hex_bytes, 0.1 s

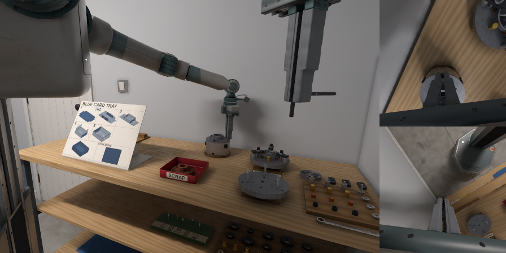R 156 19 317, 0 100 0, -42 0 91, 4. L 207 294 1108, 0 100 -1, 21 -1 -98, 9. Base. Camera 390, 0 21 98, 100 -1 0

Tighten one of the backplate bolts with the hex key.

800800800800800800FFF80080080080A7FF80BFFF800800800
